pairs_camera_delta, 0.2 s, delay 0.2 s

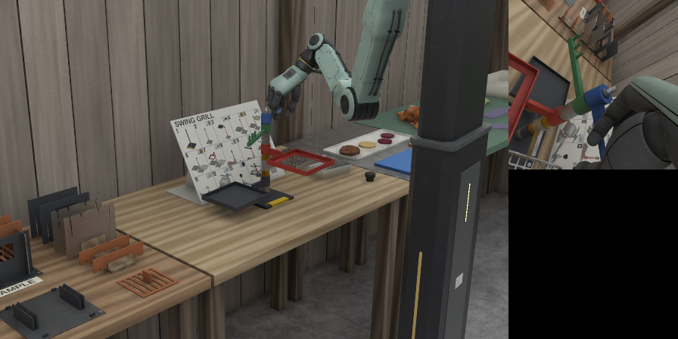R 93 -187 2363, -13 84 53, -86 17 -48, 11, tips 20 35 148, 20 78 150, 8 52 89, -13 48 80. Base. Camera 887, 0 -94 -33

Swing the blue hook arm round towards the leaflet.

position x=-4 y=-2 z=+3 grip=+1 thumb thumb_x=+0 thumb_y=+0 thumb_z=+0 index index_x=+0 index_y=+0 index_z=+0 middle middle_x=+0 middle_y=+0 middle_z=+0 ring ring_x=+0 ring_y=+0 ring_z=+0 | base forward=+0 left=+0 turn_left=+0.0
